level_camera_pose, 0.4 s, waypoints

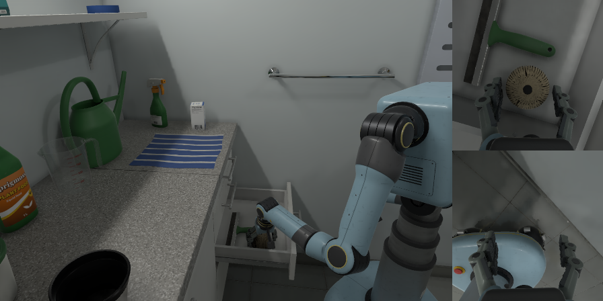R 607 997 1144, 0 100 0, 81 0 59, 104. L 121 862 945, -5 94 33, 99 2 11, 88. Camera 1360, -1 43 90, 100 3 0
R652749536500600500581500559104 L530715486495594533599502511088

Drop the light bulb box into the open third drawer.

L530677493496592539600501509088
